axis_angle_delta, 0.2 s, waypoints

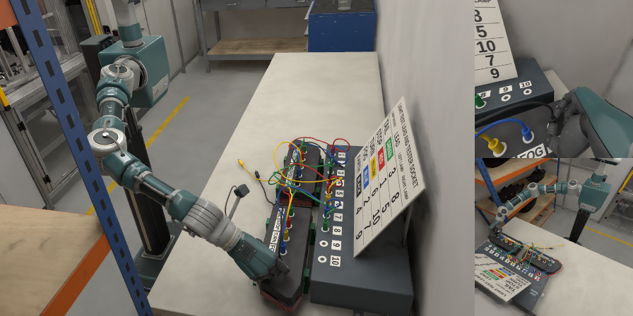R 653 -558 80, 38 44 -81, 77 -64 2, 1, tips 18 35 106, 18 57 108, 7 45 63, -10 43 55, -22 42 50. Base. Camera 780 -1138 788, -28 79 -55, 96 27 -10

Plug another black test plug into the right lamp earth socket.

position: 0.0 0.1 -1.0; rotation: -0.20 0.94 0.28 0.5; gripper: 0.0; thumb: 0.2 1.9 -1.1; index: 0.4 -1.7 -1.2; middle: 0.0 0.0 0.0; ring: 0.0 0.0 0.0; little: 0.0 0.0 0.0
base: 0.0 0.0 0.0
